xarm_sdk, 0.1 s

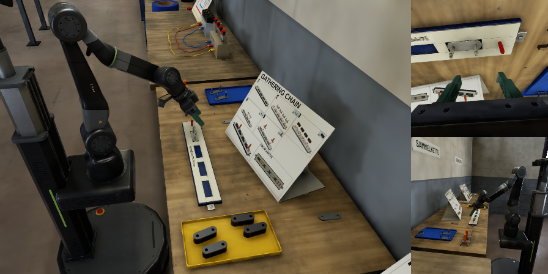R 464 25 88, 52 -1 -85, 0 100 0, 72. Base. Camera 301 -1015 793, 14 78 -61, 98 -18 0
arm.set_servo_cartesian([463.6, 25.0, 88.5, -179.7, 31.6, 179.9])
arm.set_gripper_position(554)
base.move(0.0, 0.0, 0.0)

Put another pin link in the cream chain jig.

arm.set_servo_cartesian([501.3, 61.0, 94.2, -179.7, 31.5, 179.6])
base.move(0.1, 0.0, 0.0)
